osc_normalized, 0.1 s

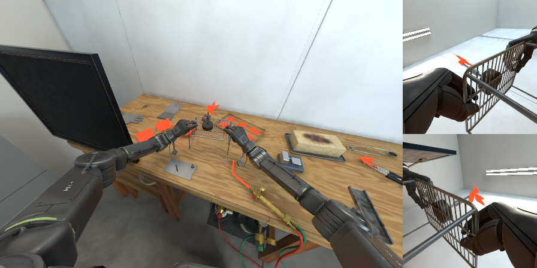R 664 -36 940, 79 58 -20, -7 41 91, 1, tips 13 32 104, 20 48 105, 5 44 104, -8 36 47, -18 35 43. L 676 128 939, 72 -67 -19, 13 39 -91, 1, tips 12 -32 104, 20 -48 105, 5 -44 105, -9 -36 47, -18 -35 42. Base. Head 9 41. Camera 140 13 1368, 74 11 -66, 15 -99 0

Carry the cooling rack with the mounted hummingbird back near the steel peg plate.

[0.002, 0.000, -0.037, 0.003, 0.020, 0.001, 1.00, 0.000, 0.000, 0.000, 0.000, 0.000, 0.000, 0.000, 0.000, 0.000, 0.000, 0.000, 0.000, 0.000, 0.000, 0.000, -0.001, 0.002, -0.037, 0.005, 0.015, 0.004, 1.00, 0.000, 0.000, 0.000, 0.000, 0.000, 0.000, 0.000, 0.000, 0.000, 0.000, 0.000, 0.000, 0.000, 0.000, 0.000, 0.000, 0.000, 0.000, 0.000, 0.000]
